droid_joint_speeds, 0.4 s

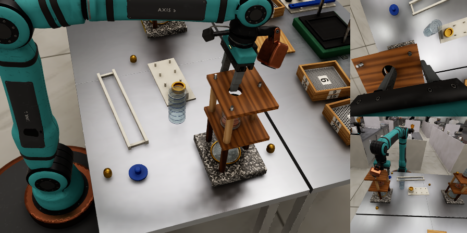R joints 33 0 94 -2 94 -12, 535 -310 299, -13 5 -99, 35 94 0, 61. Base. Camera -37 -847 1008, 39 54 -75, 81 -59 0

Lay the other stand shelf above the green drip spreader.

[0.00, 0.00, 0.00, 0.01, 0.01, 0.00, 0.32, 0.000, 0.000, 0.000]
